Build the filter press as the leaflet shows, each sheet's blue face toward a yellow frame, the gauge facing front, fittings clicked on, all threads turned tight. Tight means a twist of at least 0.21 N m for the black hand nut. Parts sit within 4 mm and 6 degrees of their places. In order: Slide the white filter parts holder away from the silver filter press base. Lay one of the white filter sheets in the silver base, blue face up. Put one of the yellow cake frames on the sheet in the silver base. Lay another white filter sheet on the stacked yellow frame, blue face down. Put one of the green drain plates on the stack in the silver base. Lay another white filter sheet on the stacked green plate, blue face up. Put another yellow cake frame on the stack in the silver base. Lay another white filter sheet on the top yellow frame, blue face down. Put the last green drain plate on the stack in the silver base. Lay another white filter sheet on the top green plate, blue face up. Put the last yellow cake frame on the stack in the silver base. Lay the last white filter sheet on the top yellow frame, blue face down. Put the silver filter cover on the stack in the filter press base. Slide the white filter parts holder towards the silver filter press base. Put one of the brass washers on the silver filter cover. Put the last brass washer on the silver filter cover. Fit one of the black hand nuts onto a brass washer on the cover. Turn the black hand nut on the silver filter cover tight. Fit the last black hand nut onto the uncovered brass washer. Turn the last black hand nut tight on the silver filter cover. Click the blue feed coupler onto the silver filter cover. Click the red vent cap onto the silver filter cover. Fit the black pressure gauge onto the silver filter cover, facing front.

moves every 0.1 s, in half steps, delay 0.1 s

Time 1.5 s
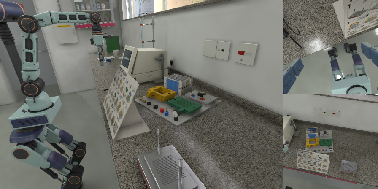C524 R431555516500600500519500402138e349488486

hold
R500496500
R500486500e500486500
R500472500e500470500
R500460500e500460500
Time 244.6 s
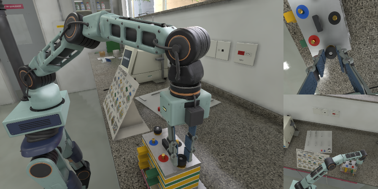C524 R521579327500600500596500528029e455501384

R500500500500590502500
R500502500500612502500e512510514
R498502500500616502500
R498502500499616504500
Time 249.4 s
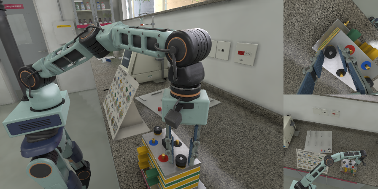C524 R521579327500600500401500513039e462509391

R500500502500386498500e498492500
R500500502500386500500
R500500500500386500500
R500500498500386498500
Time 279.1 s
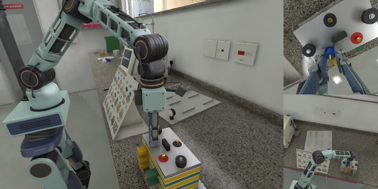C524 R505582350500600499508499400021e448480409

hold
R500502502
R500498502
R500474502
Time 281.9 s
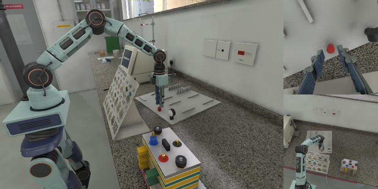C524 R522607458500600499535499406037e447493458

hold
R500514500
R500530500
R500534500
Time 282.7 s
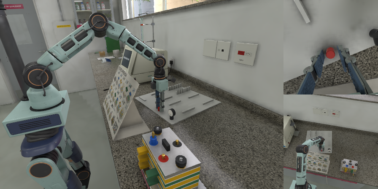C524 R523614458500600500535500406037e449496459

R500500500500500500473
R500500500
hold
hold
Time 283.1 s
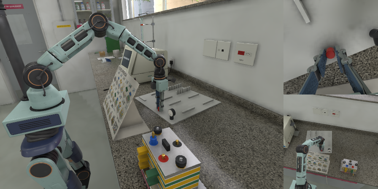C524 R523614458500600500535500406021e449496458

hold
hold
hold
hold
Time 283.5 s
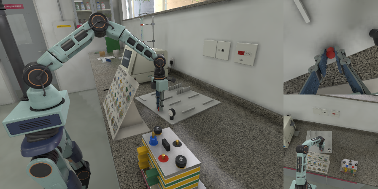C524 R523614458500600500535500406021e449496459

R499470494502500500500e492488497
R499440482501498504500
R499424451503496508500
R500424419504496513500
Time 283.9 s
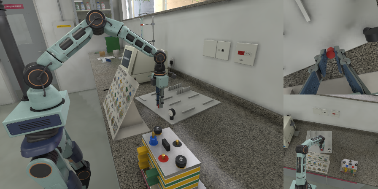C524 R522606455498600500536501407021e448493457

R499436397504498513500
R498444387503498510500
R499452385
R501454381499500506500e509492451
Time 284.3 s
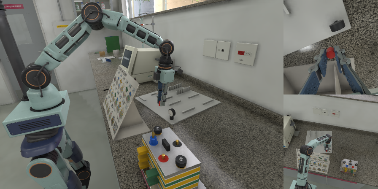C524 R522592432490599503537507407021e449487444

R501456383
R501456381
R499458383498500502500
R497460382
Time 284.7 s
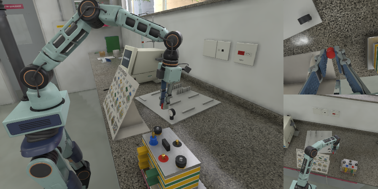C524 R522582406488599503537507407021e451485432

R497464382498502498500
R497464382
R496462378497502495500e504504448
R495464382495502493500e501504452
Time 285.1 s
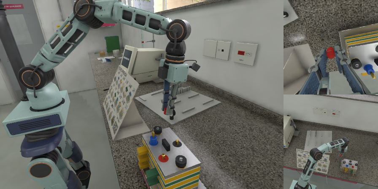C524 R521573379489599502536506407021e453485419

R493466382495502493500e498506445
R489472379497502492500e499508439
R485494379499502490500
R482516386499502490500
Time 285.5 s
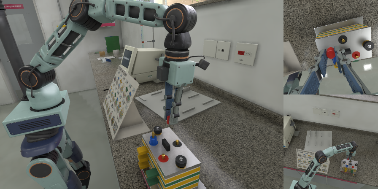C524 R519567350496600500534502406021e453488403

R481532410499500492500
R485534437499500494500
R492522469
R497508490
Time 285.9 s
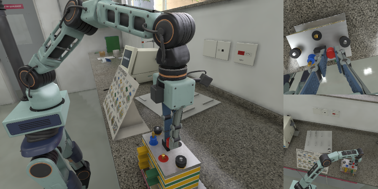C524 R516573335500600500534500406021e453490395

hold
hold
R482506495
R469514491
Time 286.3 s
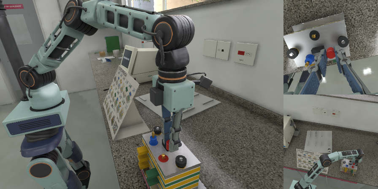C524 R515573335500600500534500406021e453490394

R473514492
R486516496
R496518497
R500520500
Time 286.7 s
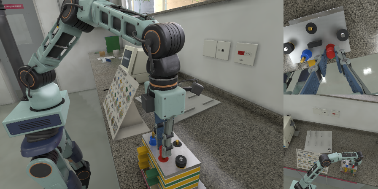C524 R510578333500600500534500406021e451488395

R500522500
R500526500
R500524500
R500524500
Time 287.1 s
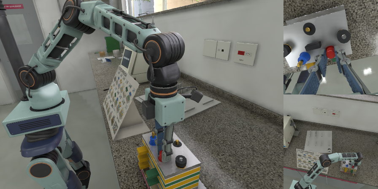C524 R510581333500600500534500406021e452489394

R500532500
R500540500
R500542498
hold
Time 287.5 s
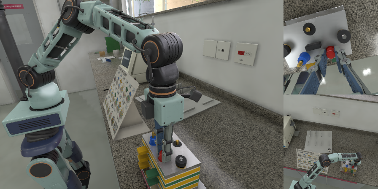C524 R510581333501600499534499406021e452489394

hold
hold
R500528498
R500516498
R500506498
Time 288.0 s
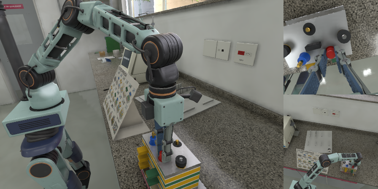C524 R510581333501600499534499406021e452489394

R500496498
R500494498
hold
hold
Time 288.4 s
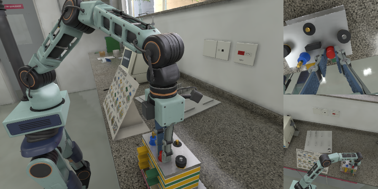C524 R510581333500600500534500406021e451489395

R500496498
R500498498500500502513
R500500498
hold
hold
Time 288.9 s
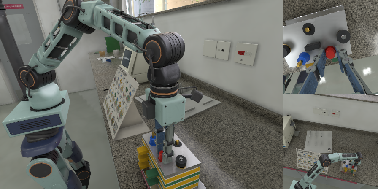C524 R511581333500600499534499406034e452489394

R500496502
R500472502
R503446507500498500500e493488509
R512430526500494500500e493484521
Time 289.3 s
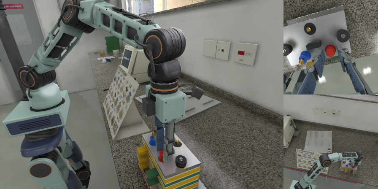C524 R511577333499600499534500406034e451489394

R526430554500490502500
R532458586499490504500
R535490606500494502523
R536512616502496502500
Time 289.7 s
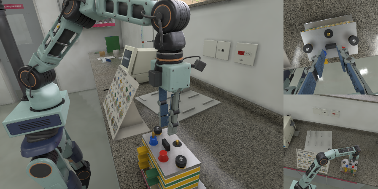C524 R517566351499600499541500409034e450484405

R534522616502494502500
R532530616
R528534615502496500500
R526536615502494500500
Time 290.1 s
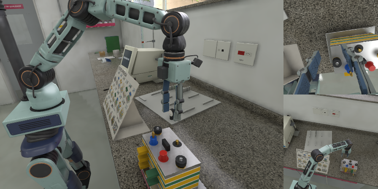C524 R524572376498600500544501410057e450483417

R526536613e508510556
R528538615502496500500e510514558
R526538613500496500500
R524538611500496498500
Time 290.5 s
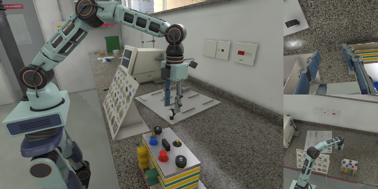C524 R530580401497600500547501412057e452485429

R524540613
R524544611500496498500
R521548602500496498500
R516550581501496496500
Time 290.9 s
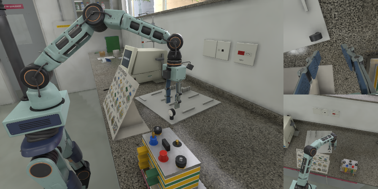C524 R535588423498600500549501413057e454489437

R511546552
R504530527
hold
hold
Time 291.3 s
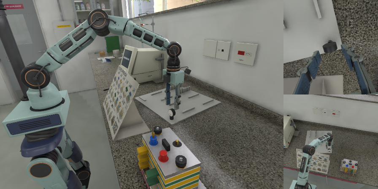C524 R537596433500600499550500413057e455494443

hold
R500516502
R498532502
R498536500
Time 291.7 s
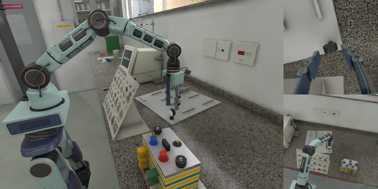C524 R536599433500600500550500413057e456495443

R500534500
R500534500
R500530500
R500518500
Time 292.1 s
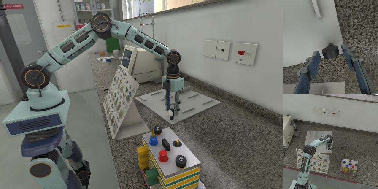C524 R536606433500600500550500413057e458498443

hold
hold
R500500500500498500473
hold
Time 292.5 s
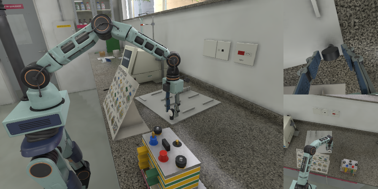C524 R536608433500600500551500414056e458499443

hold
hold
hold
hold
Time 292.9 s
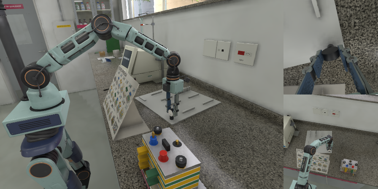C524 R536608433500600500551500414040e458499443

hold
hold
hold
hold
R499470492500502500500e492488501
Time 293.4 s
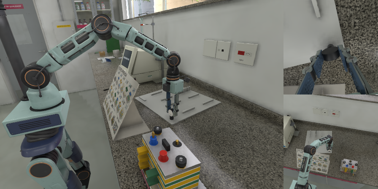C524 R536608433500600500551500414040e458499443

R499440480e487476494
R495426449502504502500e488470474
R492430414501508504500
R494436390501508504500
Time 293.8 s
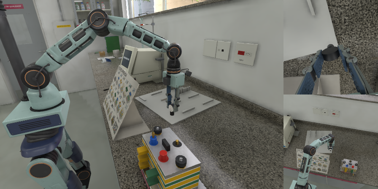C524 R535594423499600500548501412040e455493438

R492442386502506502500
R490446385500508502500
R488448387498508502500
R489450383498508500500
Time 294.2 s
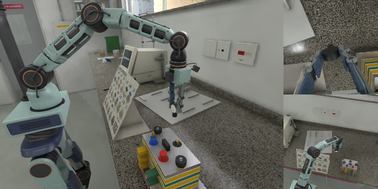C524 R533583400497600501543502410040e455490428

R489452383500508500500
R487450383500508500500e502502446
R485454385498508498500
R485460385498508498500
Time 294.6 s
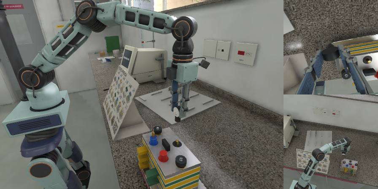C524 R530571371498600501537502407040e455489413

R485464385498508498500
R488476399498506498500
R491486426498504498500
R494494461
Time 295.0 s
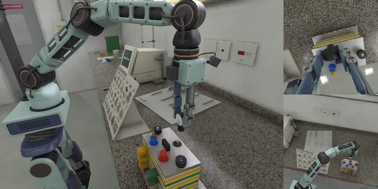C524 R528565351499600501533501406040e456492402

hold
hold
hold
R488514496
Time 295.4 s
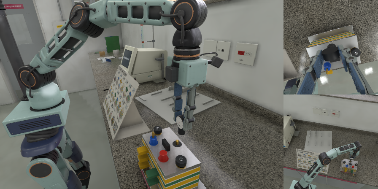C524 R527565348500600500532500405040e456493399

R479526493
R482524495
R492520499500498500500
R498518500
